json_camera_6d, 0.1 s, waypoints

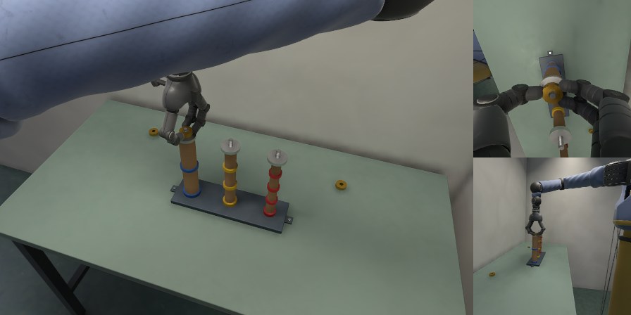R -133 -61 915, -2 71 71, 50 -60 62, 23, tips 0 -25 159, 15 20 160, -15 20 160. Base. Camera 859, 2 -71 -71
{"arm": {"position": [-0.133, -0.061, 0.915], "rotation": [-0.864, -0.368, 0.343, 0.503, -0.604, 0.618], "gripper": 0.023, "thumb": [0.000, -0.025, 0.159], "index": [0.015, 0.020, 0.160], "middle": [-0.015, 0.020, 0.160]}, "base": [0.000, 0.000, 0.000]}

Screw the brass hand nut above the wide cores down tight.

{"arm": {"position": [-0.132, -0.061, 0.914], "rotation": [-0.891, -0.337, 0.306, 0.454, -0.628, 0.631], "gripper": 0.026, "thumb": [0.000, -0.027, 0.159], "index": [0.015, 0.022, 0.160], "middle": [-0.015, 0.022, 0.160]}, "base": [0.000, 0.000, 0.000]}
